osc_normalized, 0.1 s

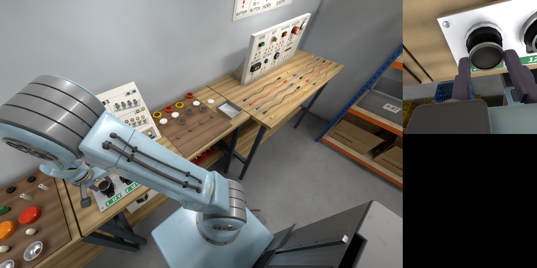R 434 291 864, -1 0 -100, 1 -100 0, 41. Base. Camera -1 135 1467, 49 -41 -77, -65 -76 0

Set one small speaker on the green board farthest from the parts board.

[0.000, 0.001, -0.013, 0.000, 0.000, 0.000, 0.05, 0.000, 0.000, 0.000]
